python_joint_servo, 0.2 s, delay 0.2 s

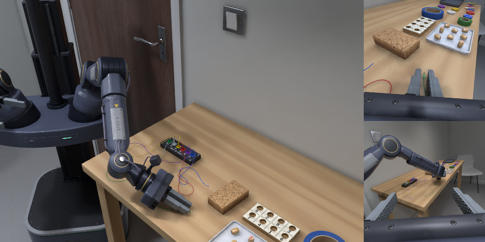R joints -1 13 -5 129 89 63 35, 400 -33 189, 32 94 -7, 95 -33 -1, 110. L joints 6 59 -8 61 -93 52 -70, 702 481 16, 40 79 -47, 89 -45 0, 13. Torso joints 381. Camera 1488 410 840, -83 7 -56, 11 99 -3
right.servo_j([-0.022, 0.222, -0.085, 2.260, 1.555, 1.092, 0.619])
right.gripper.move(0.110)
left.servo_j([0.110, 1.024, -0.147, 1.059, -1.621, 0.904, -1.214])
left.gripper.move(0.013)
torso.move(0.381)

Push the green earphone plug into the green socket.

right.servo_j([-0.022, 0.223, -0.085, 2.259, 1.555, 1.092, 0.619])
left.servo_j([0.112, 1.032, -0.147, 1.051, -1.620, 0.902, -1.214])
